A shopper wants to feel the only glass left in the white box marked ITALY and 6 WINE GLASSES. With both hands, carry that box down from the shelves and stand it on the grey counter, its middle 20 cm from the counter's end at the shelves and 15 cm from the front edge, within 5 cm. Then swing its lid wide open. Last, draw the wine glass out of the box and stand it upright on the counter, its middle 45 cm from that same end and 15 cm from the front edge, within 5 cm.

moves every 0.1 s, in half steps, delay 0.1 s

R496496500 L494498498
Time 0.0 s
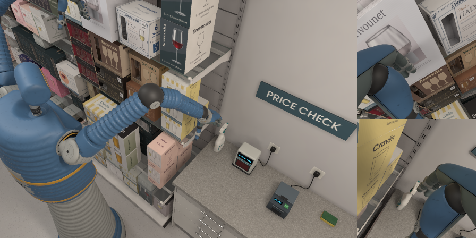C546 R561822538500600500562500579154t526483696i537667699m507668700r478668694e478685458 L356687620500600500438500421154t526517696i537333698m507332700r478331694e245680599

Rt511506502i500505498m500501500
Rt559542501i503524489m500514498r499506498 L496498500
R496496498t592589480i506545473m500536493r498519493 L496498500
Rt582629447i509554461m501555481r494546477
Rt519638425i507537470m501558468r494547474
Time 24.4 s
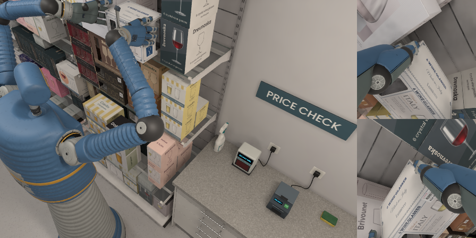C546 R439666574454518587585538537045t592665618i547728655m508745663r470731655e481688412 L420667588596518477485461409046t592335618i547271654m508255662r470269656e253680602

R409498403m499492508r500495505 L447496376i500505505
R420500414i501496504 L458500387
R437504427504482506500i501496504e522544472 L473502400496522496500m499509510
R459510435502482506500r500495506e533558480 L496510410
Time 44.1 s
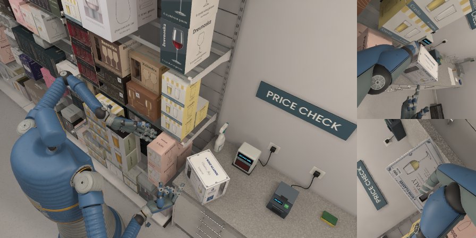C546 R511888471531423556579553529108t531482696i527667698m510565603r481560595e427878341 L452837520550516415426457448046t592335618i547271655m507255663r470274662e311802630

R511498539533490516500
R513500543537490521500
R515498545539488521500
R515498547540488523500
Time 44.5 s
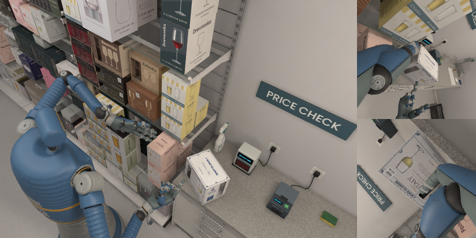C546 R513889477536417542573553543108t531482696i527667698m510565603r481560595e429888348 L452837520550516415426457448046t592335618i547271655m507255663r470274662e311801630

R513496545539488521500e538542551
R511498541535488521500e549526546
R510496535527490516500e547516537
R512496529521492514500
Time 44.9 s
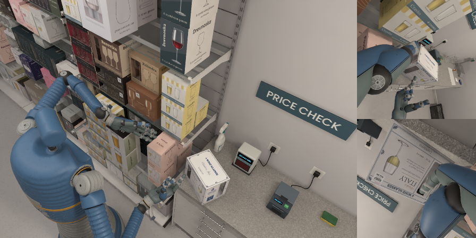C546 R516888483544413524564549559108t531482696i527667698m510565603r481560595e435895356 L452837520550516415426457448046t592335618i547271655m507255663r470274662e311802630

R518494529515494509500
R526494532512494505500
R537492539
R545492543
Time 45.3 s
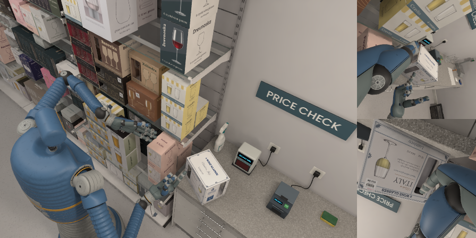C546 R520888488547413517560545566108t531482696i527667698m510565603r481560595e438900362 L452837520550516415426457448046t592335618i547271655m507255663r470274662e311802630

R551490546500498498500
R553490546
R547486539500500498500
R538484533
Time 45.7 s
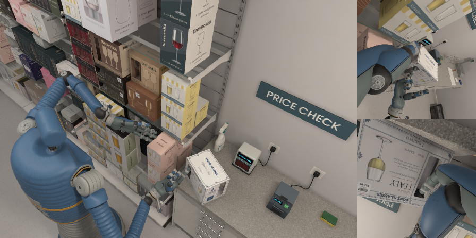C546 R529887495546412516560543567108t531482696i527667698m510565603r481560595e442904370 L452837520550516415426457448046t592335618i547271655m507255663r470274662e312802630

R526478524
R519470517498498502500
R511460513
R507450511
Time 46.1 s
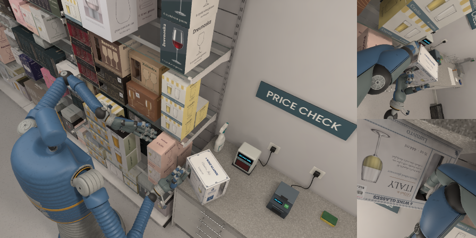C546 R534884499545412515560543567108t531482696i527667698m510565603r481560595e445905373 L452837520550516415426457448046t592335618i547271655m507255663r470274662e311802630

R505440508
R504432506
R502438504e520486499
R500452504
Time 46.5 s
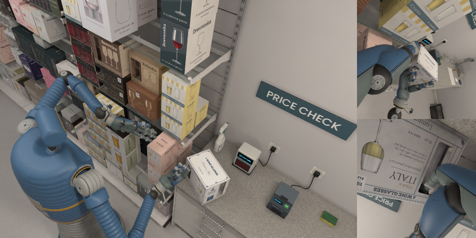C546 R535875501546412516560544567108t531482696i527667698m510565603r481560595e446903372 L452837520550516415426457448046t592335618i547271655m507255663r470274662e311802630

R498482502
R496508498
R492538495
R490558493
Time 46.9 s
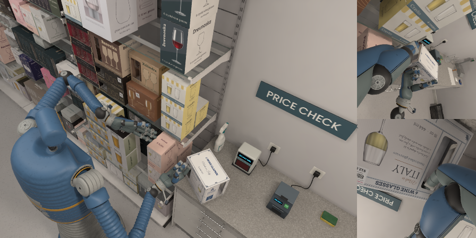C546 R535873501546413516560544567108t531482696i527668697m510565603r481560595e447903372 L452837520550516415426457448046t592335618i547271655m507255663r470274662e311802630

R489564491
R489558491
R485546489
R481534487
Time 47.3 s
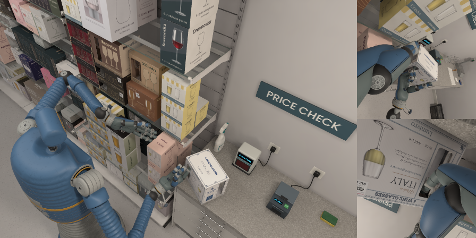C546 R534884500545412516560543567108t531482696i527667698m510565603r481560595e445905372 L452837520550516415426457448046t592335618i547271655m507255663r470274662e311802630

R475522482
R470512476
R458504469498500502500
R451498460
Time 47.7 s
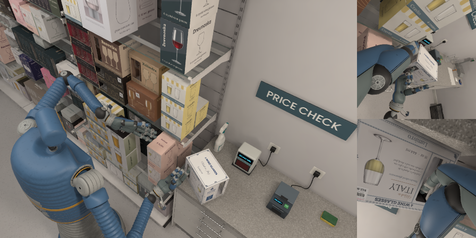C546 R531888497546413516560544567108t531482696i527667698m510565603r481560595e442904369 L452837520550516415426457448046t592335618i547271655m507255663r470274662e311802630

R443496456498500502500
R443496452500502502500
R449496454496502500500
R459496457494502496500
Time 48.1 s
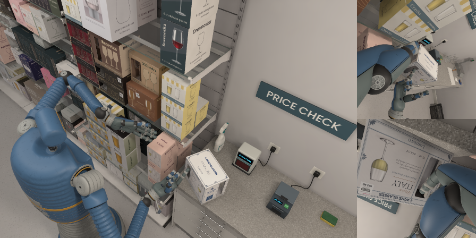C546 R522888490548414518558547566108t531482696i527667698m510565603r481560595e437899360 L452837520550516415426457448046t592335618i547271655m507255663r470274662e311802630

R474494464491502491500e500468472
R488494469489504487500e510470479
R500492472483504485500
R508490471477506482500
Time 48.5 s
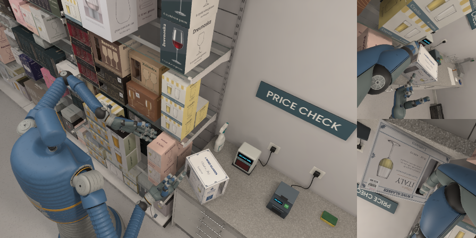C546 R518888484545414524560549563108t531482696i527667698m510565603r481560595e438892355 L452837520550516415426457448046t592335618i547271655m507255663r470274662e311802630

R513488465472506478500
R515488459466506475500e508446467
R517488457464506473500e507442464
R517486455462508471500
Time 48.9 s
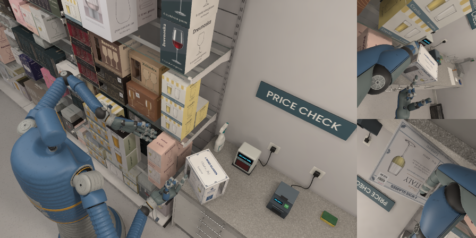C546 R520887479536415538568551553108t531482696i527667698m510565603r481560595e440881348 L452837520550516415426457448046t592335618i547271655m507255663r470274662e311802630

R517486455462508471500
R517484455462508471500
R517484455462508473500
R517482455462508473500
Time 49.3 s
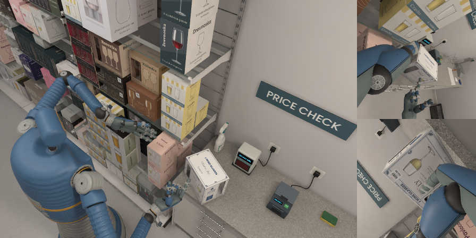C546 R523886473524421556577551538108t531482696i527667698m510565603r481560595e442868342 L452837520550516415426457448046t592335618i547271655m507255663r470274662e311802630

R515482453462508471500
R515482453462508471500
R515482455462508471500
R515480455464508471500
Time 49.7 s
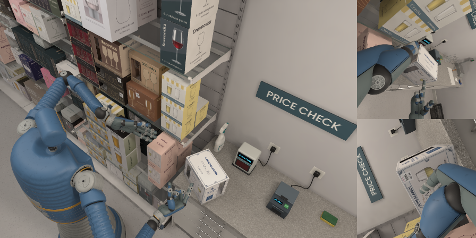C546 R525884467514433573586545524108t531482696i527667698m510565603r481560595e440856337 L452837520550516415426457448046t592335618i547271655m507255663r470274662e311802630

R515480457464508471500
R515480457464508473500
R515480457462508473500
R515478457462508473500
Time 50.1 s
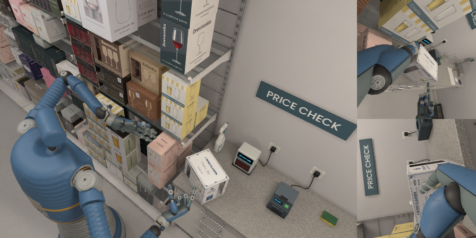C546 R528883461508450586593536512108t531482696i527667698m510565603r481560595e435847333 L452837520550516415426457448046t592335618i547271655m507255663r470274662e311802630

R515478457462508471500
R513478459462508471500
R513478459462506473500
R513478461462506473500e477460488
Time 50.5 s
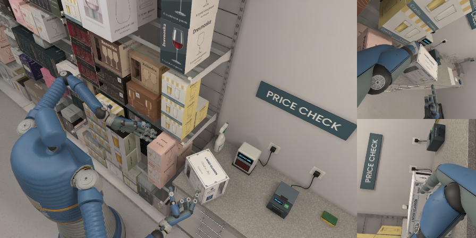C546 R531881455505470595597522502108t531482696i527667698m510565603r481560595e429840329 L452837520550516415426457448046t592335618i547271655m507255663r470274662e311802630

R511480465466506475500e481464491
R508482471472506478500
R508486476477506482500
R511486485481504485500
